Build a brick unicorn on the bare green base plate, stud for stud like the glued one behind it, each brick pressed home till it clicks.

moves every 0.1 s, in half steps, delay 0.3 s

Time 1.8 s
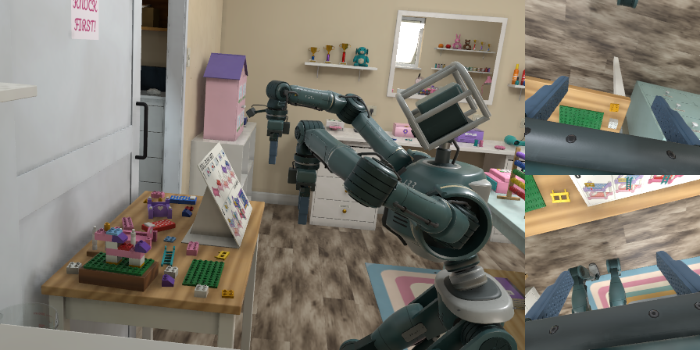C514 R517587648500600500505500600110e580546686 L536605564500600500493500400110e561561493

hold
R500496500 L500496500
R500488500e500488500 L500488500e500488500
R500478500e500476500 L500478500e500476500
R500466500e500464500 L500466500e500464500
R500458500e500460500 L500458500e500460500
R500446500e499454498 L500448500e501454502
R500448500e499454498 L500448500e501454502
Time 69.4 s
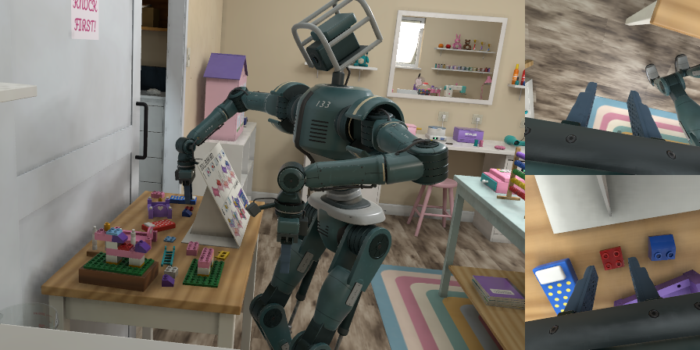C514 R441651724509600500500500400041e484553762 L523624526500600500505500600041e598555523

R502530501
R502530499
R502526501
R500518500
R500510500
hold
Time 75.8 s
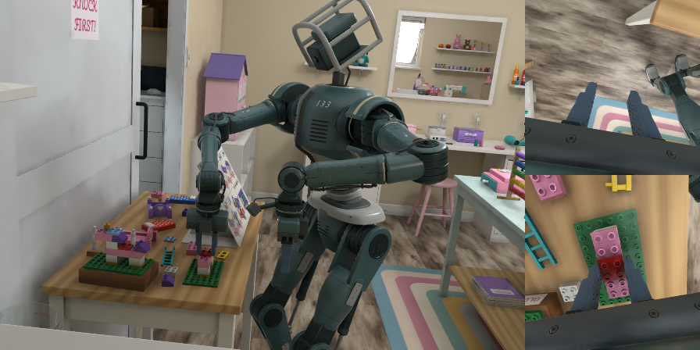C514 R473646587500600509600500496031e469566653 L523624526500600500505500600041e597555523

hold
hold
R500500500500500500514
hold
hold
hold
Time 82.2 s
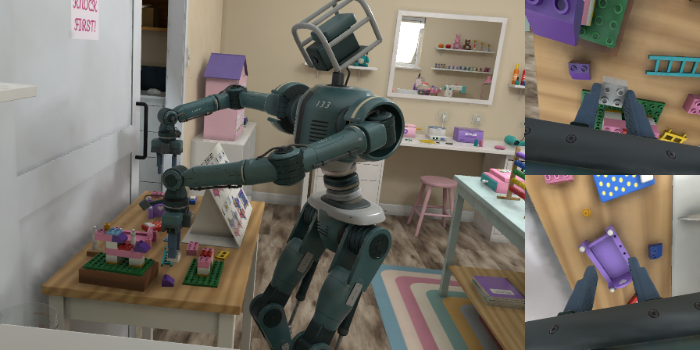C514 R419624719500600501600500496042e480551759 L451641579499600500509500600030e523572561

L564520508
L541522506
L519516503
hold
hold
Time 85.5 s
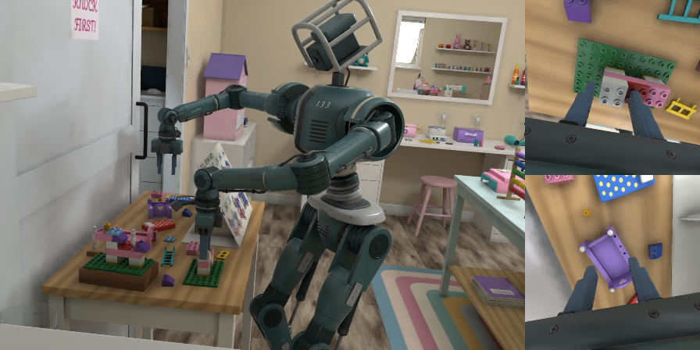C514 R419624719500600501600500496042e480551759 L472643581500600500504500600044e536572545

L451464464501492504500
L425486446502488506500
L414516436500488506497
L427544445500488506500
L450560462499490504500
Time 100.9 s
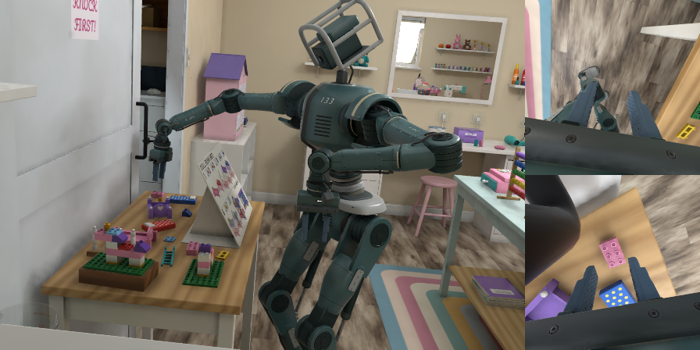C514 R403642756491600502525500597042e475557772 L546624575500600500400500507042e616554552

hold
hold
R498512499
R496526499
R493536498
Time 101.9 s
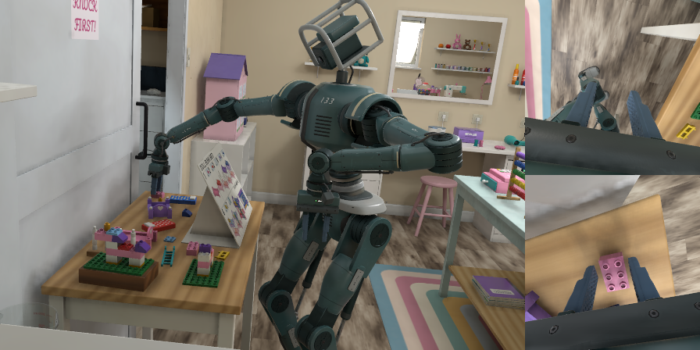C514 R401656756490600501514500599042e472564766 L546624575500600500400500507042e616554552

hold
R500500500500500500460
R500500500500500500460
R500500500500500500460
hold
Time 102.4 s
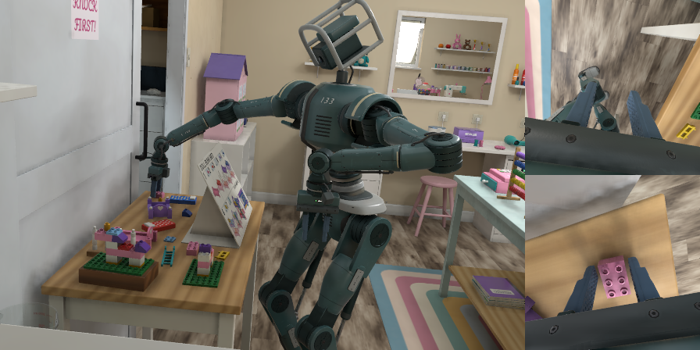C514 R401658756490600501514500599042e471566764 L546624575500600500400500507042e616554552

hold
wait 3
R504482499
R509464495
R529450486499500498500
R551444474498500494500
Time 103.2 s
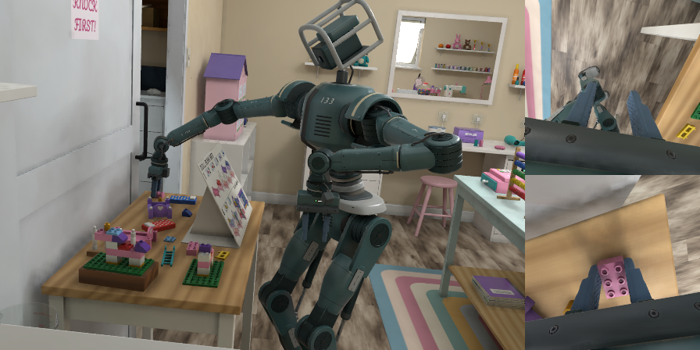C514 R401658756490600501514500599030e471566764 L546624575500600500400500507042e616554552

R569434471499500490500
R574426476499500488500
R550424493499500488500
R517434508497500490500
R499468513
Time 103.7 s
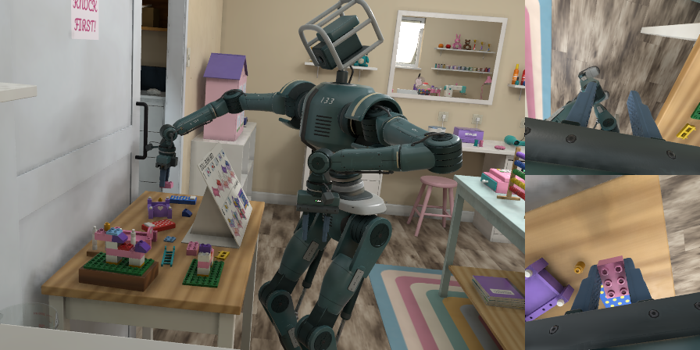C514 R412643751494600501514500599030e477557775 L546624575500600500400500507042e616554552

R497504511501500496500
R500514506
hold
R500502500
hold
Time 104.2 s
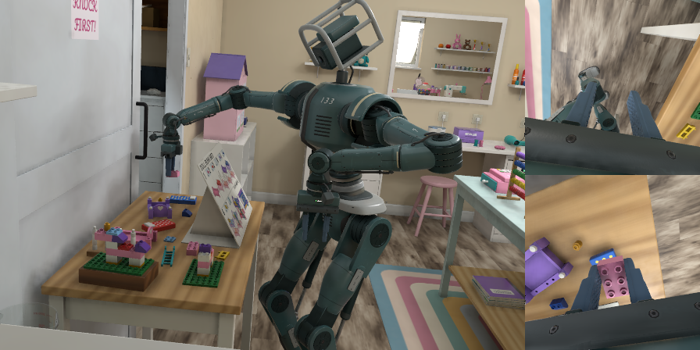C514 R416634753500600500514500599030e482553781 L546624575500600500400500507042e616554552

B500501500
B503505500
B507511500
B512519500
B516526500
B519531501
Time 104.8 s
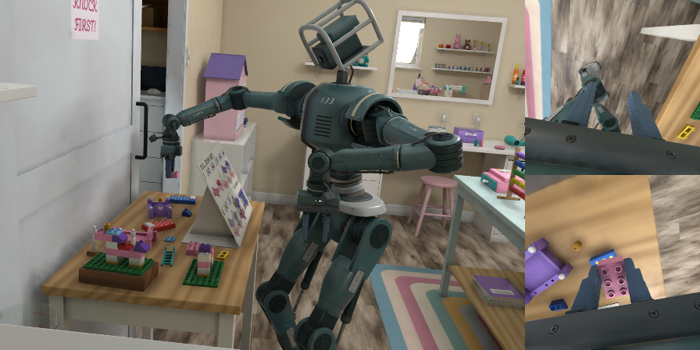C514 R416634752500600500514500599030e481553779 L546624574500600500400500507042e616554551

B519533501
B519532501
B517528500
B514522500
B509515500
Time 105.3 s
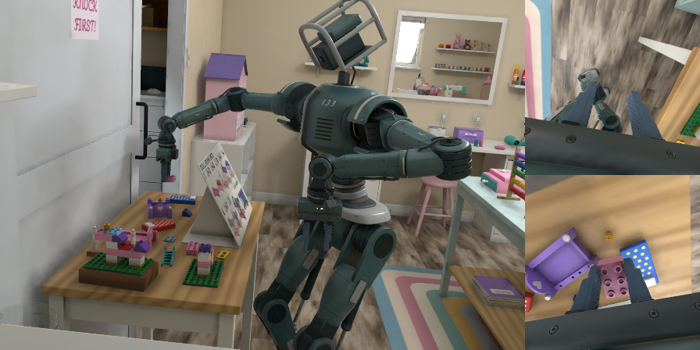C514 R415634734500600501513499599030e480553763 L545624557500600500400500507042e615554536

hold
hold
L501498502
hold
hold
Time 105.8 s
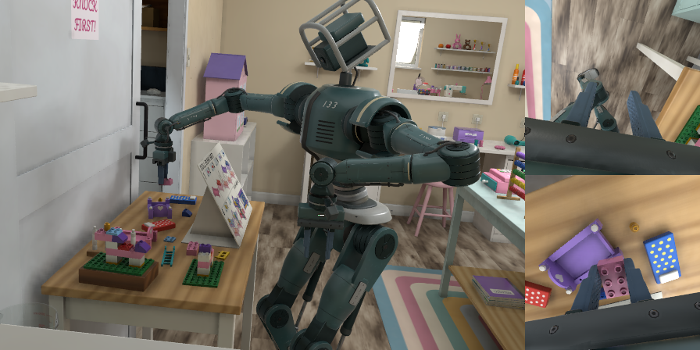C514 R415634724500600501513499599030e480553751 L545625546500600500400500507042e615554523

hold
hold
R504484491500502500500
R508464477500506500500
R514442461500512500500
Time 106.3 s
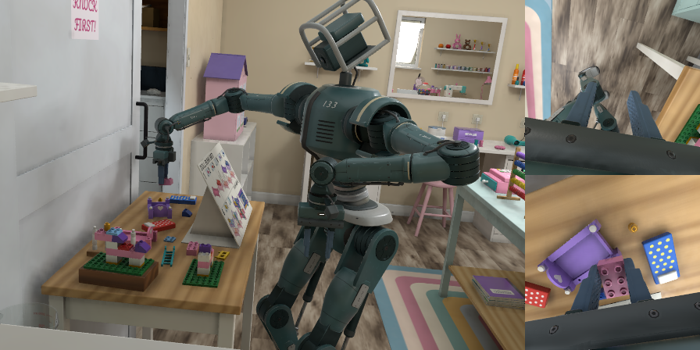C514 R415634725500600501513499599030e480553752 L545624547500600500400500507042e615554524

R517428448500516500500
R518418429501522502500
R517416410501526502500
R511432394501528502500
R506454382500530500500
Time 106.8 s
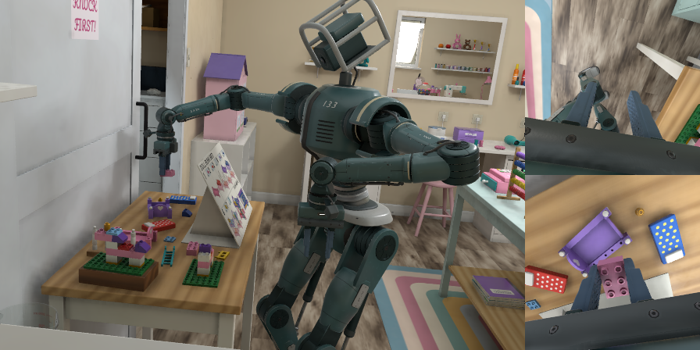C514 R418622716500600501523499597030e481551753 L545624547500600500400500507042e615554524

R505478372500532500500e449482433
R508492369501534502500e449484427
R517498371501534504500
R528502372501536502500
R535502375501536502500
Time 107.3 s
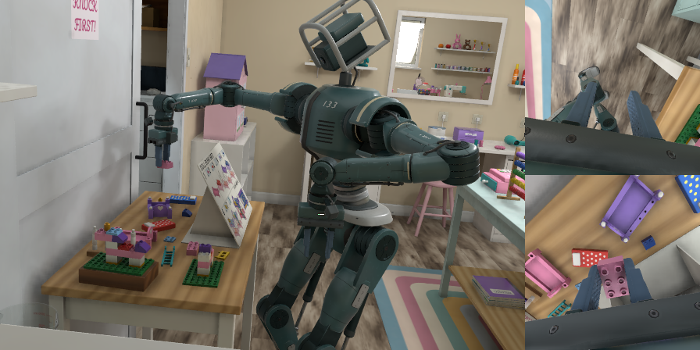C514 R421608686499600502548499588030e473547743 L545624547500600500400500507042e615554524

R541500375501538502500
R546500378501538502500
R550500379501538502500e479490406
R555500382501538502500e484490401
R562498384501538502500
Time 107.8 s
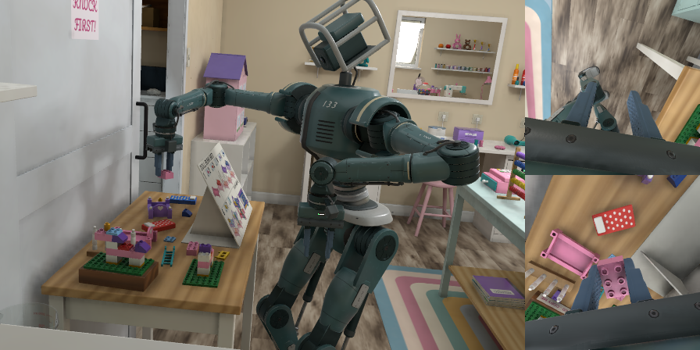C514 R429608653498600504573499568030e462546722 L545624547500600500400500507042e615554524

R570500390501536502500
R578504398501536502500
R581512400501536502500
R579524400502534499500
R570540398502532499500
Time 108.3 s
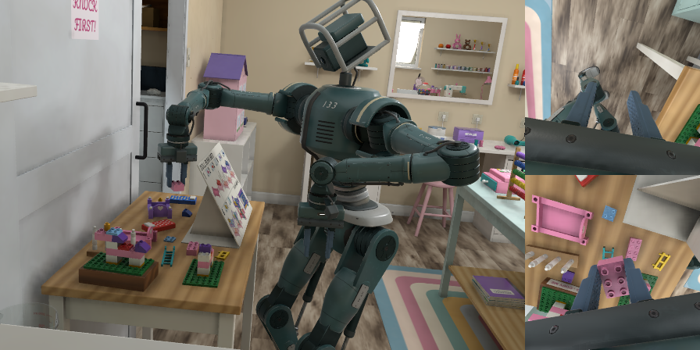C514 R446609623498600506592500540030e458545696 L545624547500600500400500507042e615555524

R561552397500530500500
R552560399501528502500
R544564401501524502500
R536560412501520502500
R528554426501516502500
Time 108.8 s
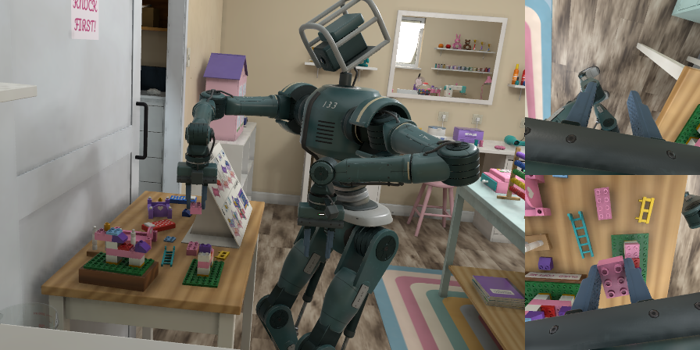C514 R465618597500600508599499512030e464550670 L545624547500600500400500507042e615555524

R519540447498510501500
R513528463498506501500
R506512482
R500504494
hold
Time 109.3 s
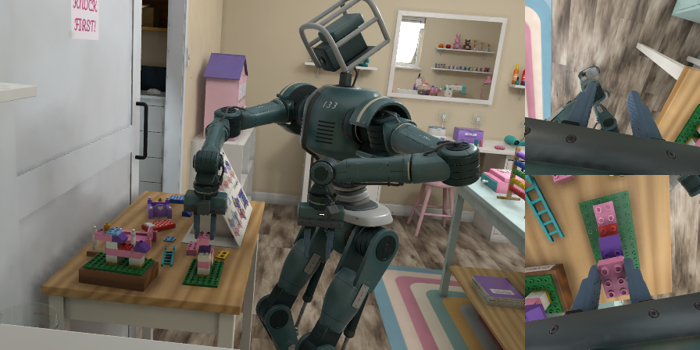C514 R473631577501600509600500497030e478560647 L545624547500600500400500507042e615555524

hold
R496510499501500498500
R493518498
R496522499501500498500
R498520501
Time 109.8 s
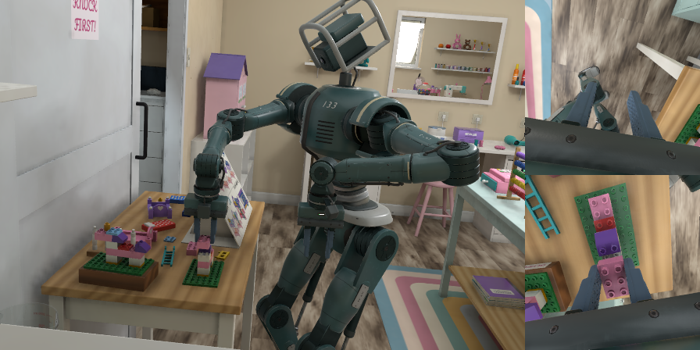C514 R473632576501600509600500496030e481561644 L545624547500600500400500507042e615555524

R501518502
R501516502
R501512502
R500508500
R500506500
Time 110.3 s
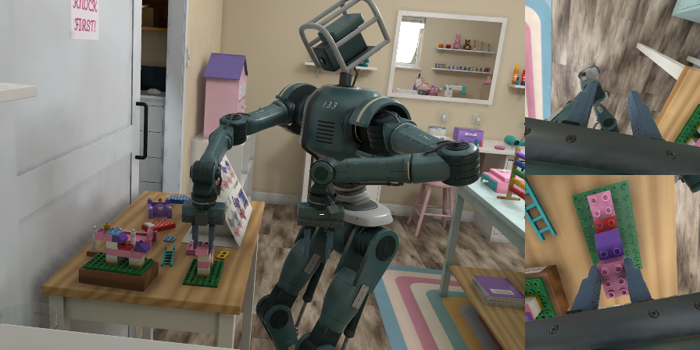C514 R472637576502600510600498496030e484564643 L545624547500600500400500507042e615555524

R500508500
R500512500
R501518502
hold
R501520502
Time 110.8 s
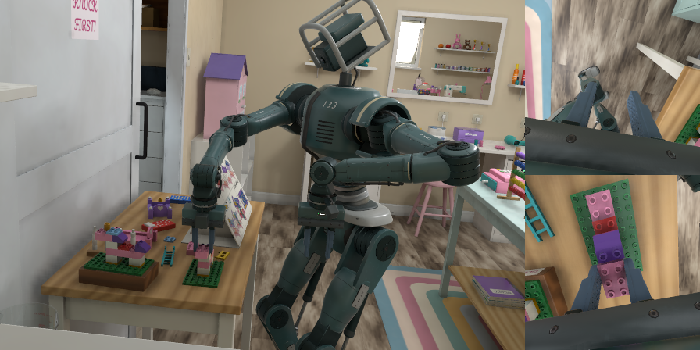C514 R472639576502600510600498496030e484566642 L545624547500600500400500507042e615555524

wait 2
R501510502
R501502502
R501496502
R500492500
hold
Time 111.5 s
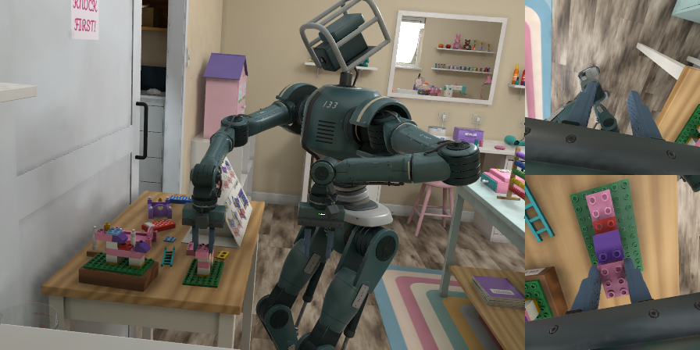C514 R472639576502600509600499496030e484566642 L545624547500600500400500507042e615555524

hold
hold
R502500501499500502500
R504500501
hold
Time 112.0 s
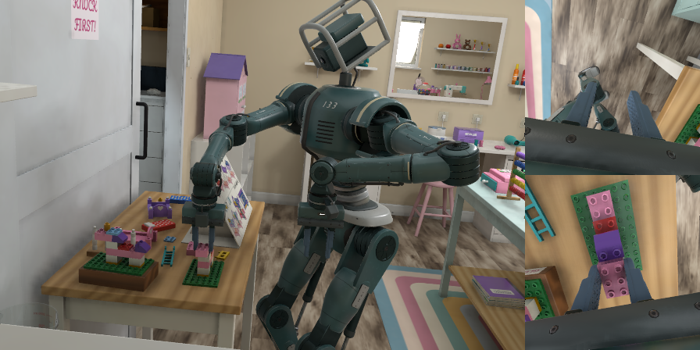C514 R472638576502600510600498496030e484565643 L545624547500600500400500507042e615555524

R500502500
R500504500
R500506500500498500500
R500506500
R500508500
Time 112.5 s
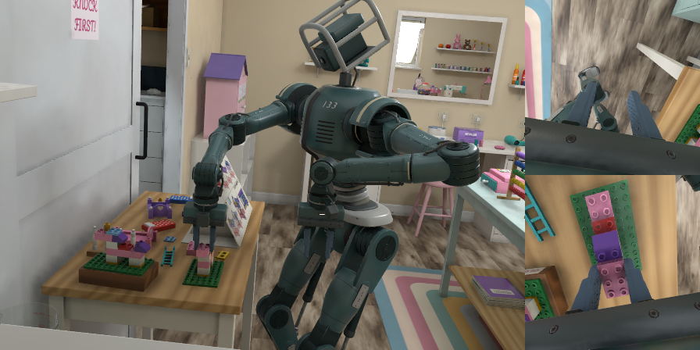C514 R473638576501600509600499496030e483565643 L545624547500600500400500507042e615555524

R502512501
R502516501
hold
hold
R500506500
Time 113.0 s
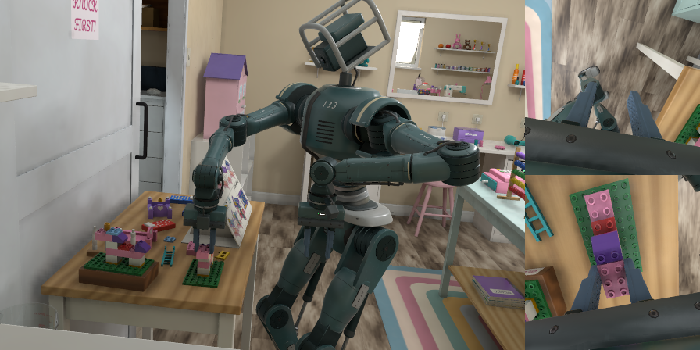C514 R473640576501600509600500497030e483566643 L545624547500600500400500507042e615555524

R500500500
hold
hold
R500500500500500500514
hold
hold
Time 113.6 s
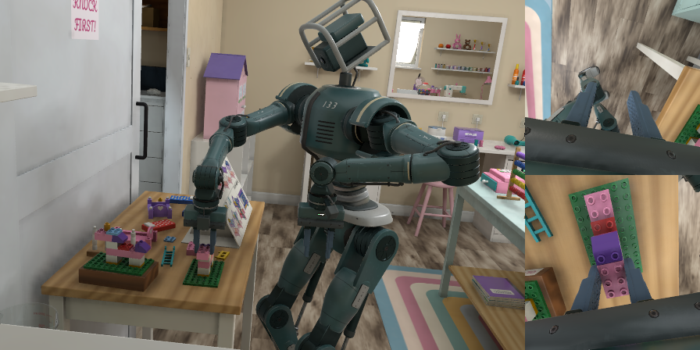C514 R473640576501600509600500497030e483566643 L545624547500600500400500507042e615555524

hold
R500496500
R500480500
R497462505500502500500
R488452524498516501500
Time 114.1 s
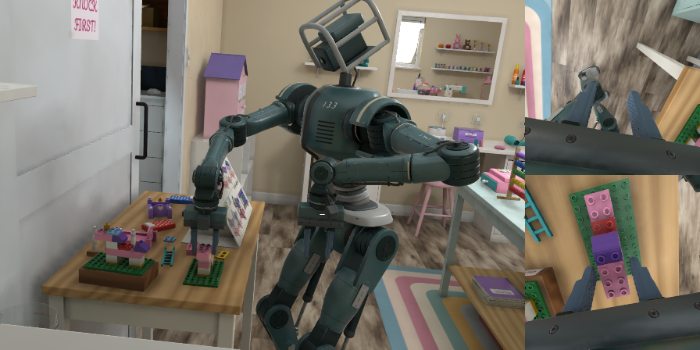C514 R473640576501600509600500497044e483566643 L545624547500600500400500507042e615555524

R474454548498532501500
R457470578498550501500
R448486599498566501486
R444496606496574501500
R445500604496578501500
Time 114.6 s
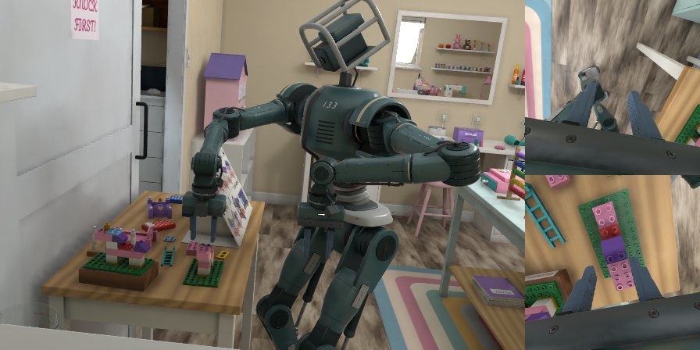C514 R471631581501600508599500486044e476560650 L545624547500600500400500507042e615555524

R446504599498578501500e465488601
R447508597499578502500
R447518595499578504500
R447532597499578504500
R449550595499576502500
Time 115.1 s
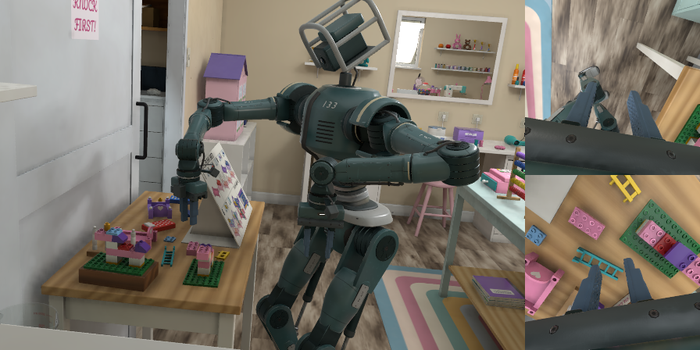C514 R456630607504600503570499429030e461557678 L545624547500600500400500507042e615554524

R454562589499572504500
R461568572501560504500
R469566556501544502500
R479552537501528502500
R486536525501514502500
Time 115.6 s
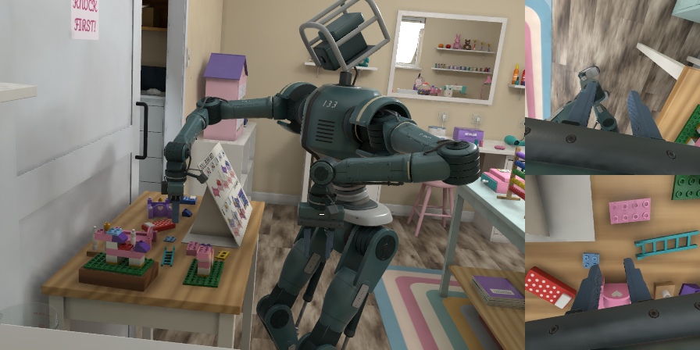C514 R443639632502600499509499400030e459559701 L545624547500600500400500507042e615554524

R493518512
hold
hold
hold
R501514498
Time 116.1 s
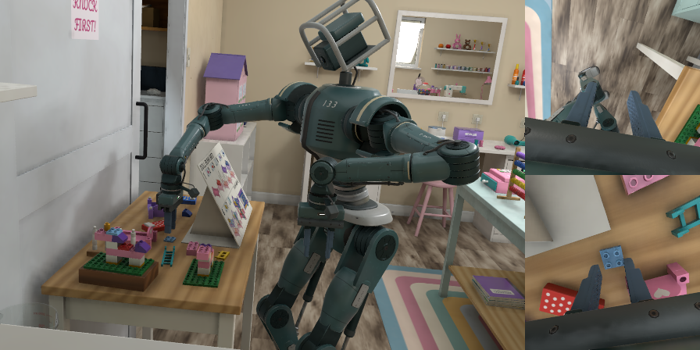C514 R438651641500600499485499401030e460565706 L545624547500600500400500507042e615554524

R501530498
R502534499
R501526498
R501514498
hold
hold
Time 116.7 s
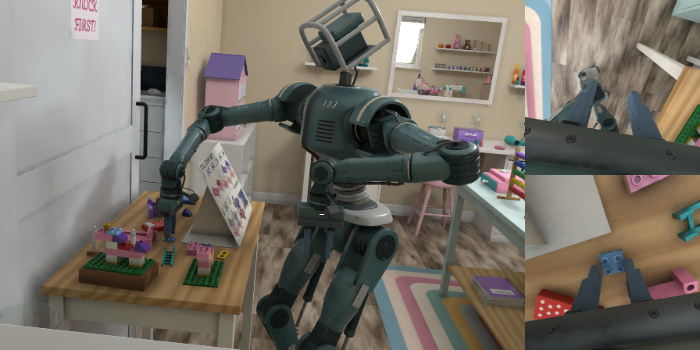C514 R438656641500600500485500401030e460567704 L545624547500600500400500507042e615554524

R500500500500500500470
hold
hold
hold
hold
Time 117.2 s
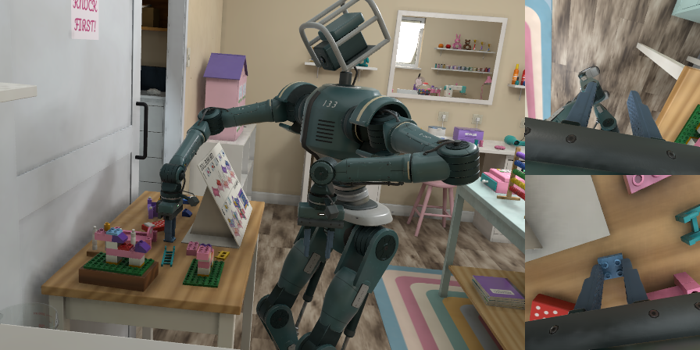C514 R438658640500600499485499401025e461568704 L545624547500600500400500507042e615554524

hold
R500482500
R501462498
R504438491500498500500
R510422483e493458504
R511404472500498500500e491448498
R511396464500496500500
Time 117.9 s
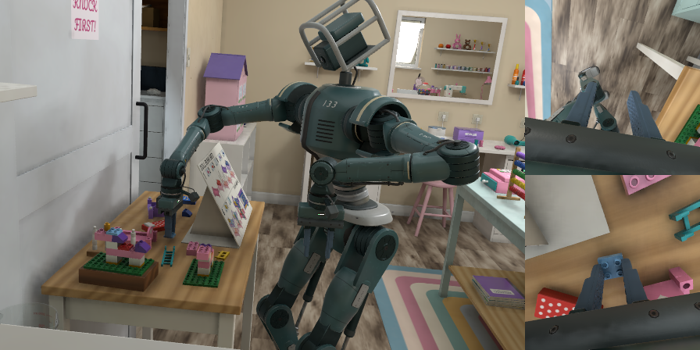C514 R438653640500600499485499401024e460566705 L545624547500600500400500507042e615554524

R503408441
R494426417499496498500
R497462397499494498500
R507486386500494500500
R530500386
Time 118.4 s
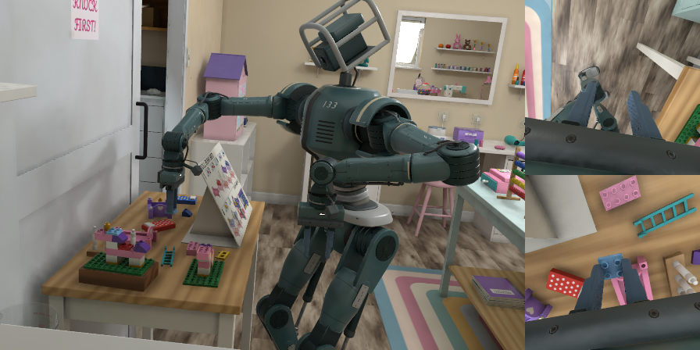C514 R440629630500600499488499401024e458555702 L545624547500600500400500507042e615555524

R552500393499496502500
R575502409498494501500
R592502426
R597510437500496500500
R594518440500496500500
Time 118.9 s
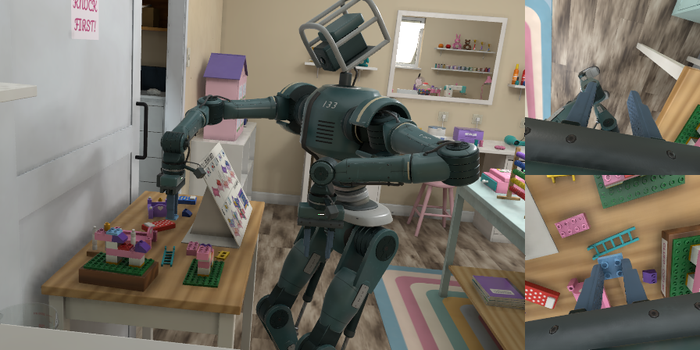C514 R447625601500600500493500400024e462555676 L545624547500600500400500507042e615555524

R573524441
R551524443498498501500
R533522454
R520516468
R508508483500500500500
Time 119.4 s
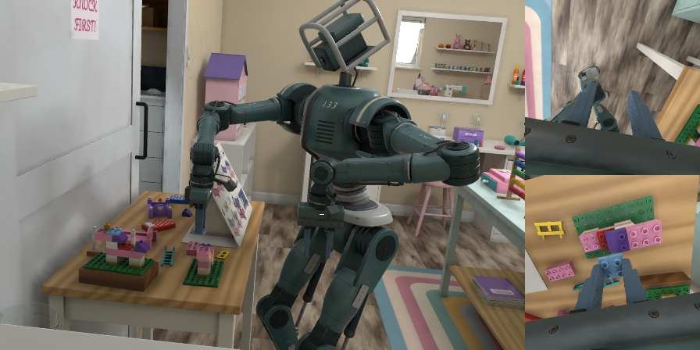C514 R469629585500600500496500400024e468558661 L545624547500600500400500507042e615555524

hold
hold
R500500500
hold
R500506500
R500512500
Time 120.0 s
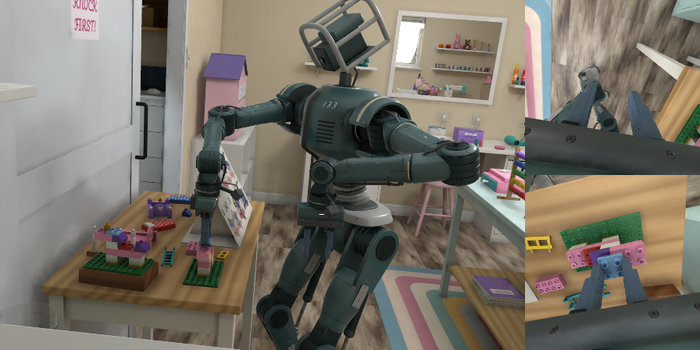C514 R473632579500600499496499400024e473560653 L545624547500600500400500507042e615555524

R500512500
R500508500
R500506500
R500506500
R500510500
R501514502
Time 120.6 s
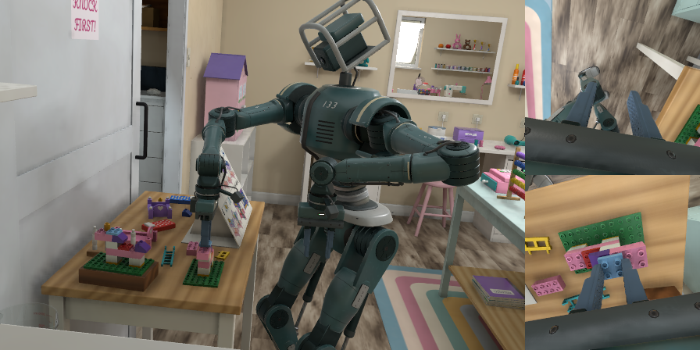C514 R473634579500600499497499400024e474562653 L545624547500600500400500507042e615555524

R502520501502500499500
R503524503
R503520503
hold
hold
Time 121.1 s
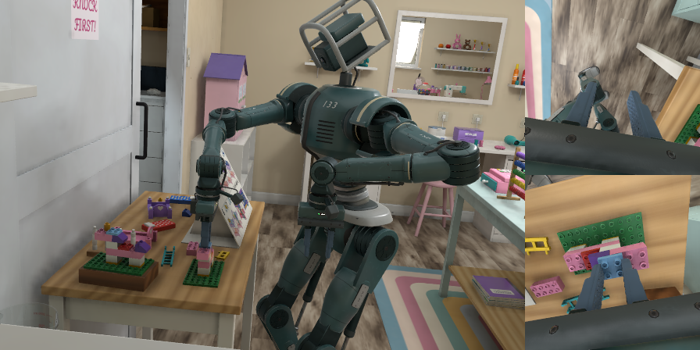C514 R473635579500600499497499400025e474562653 L545624547500600500400500507042e615555524

R502510501
R500502500500500500500
R500500500
hold
hold
R500500500500500500514
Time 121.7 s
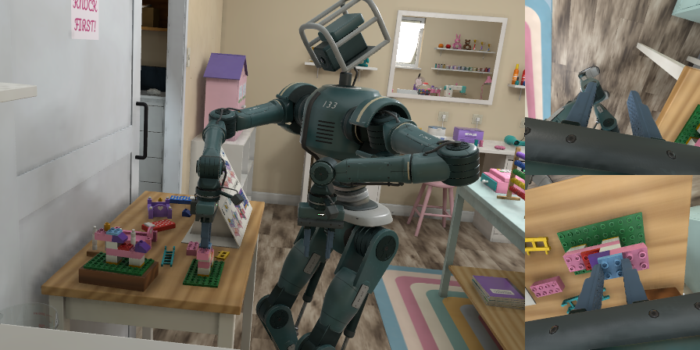C514 R473635579500600499497499400024e474562653 L545624547500600500400500507042e615555524

hold
hold
hold
R501488502
R499470502
R492450515
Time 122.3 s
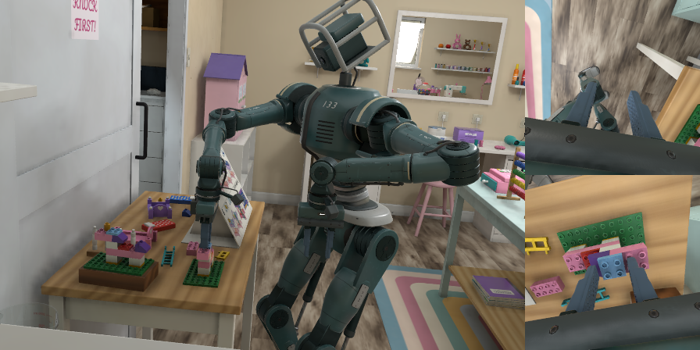C514 R473635579500600499497499400038e474562653 L545624547500600500400500507042e615555524

R482436534
R463440562
R440458585e453466587
R423478599499500498487e456474597
R418492603
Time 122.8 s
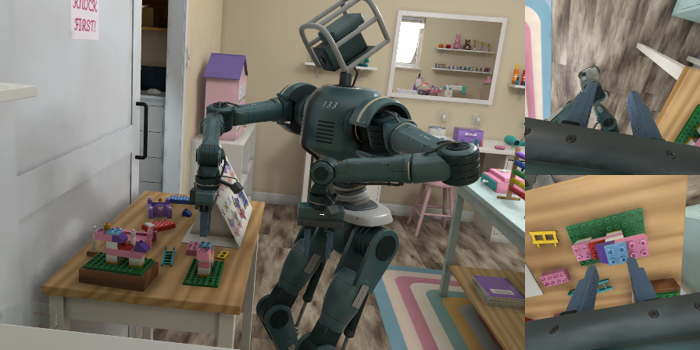C514 R472626583499600499497499400038e470557657 L545624547500600500400500507042e615555524

R420500604502502499500
R423502608
R429500612
R436500617
R443500619
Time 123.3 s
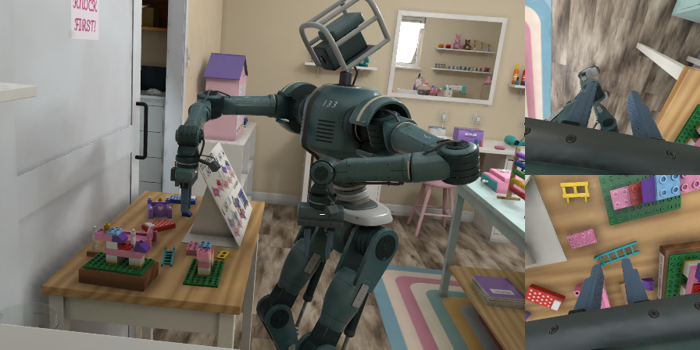C514 R453620607500600499496499400025e460551682 L545624547500600500400500507042e615554524

R448500622500502500500
R452500623
R452500623
R452500623
R452502623
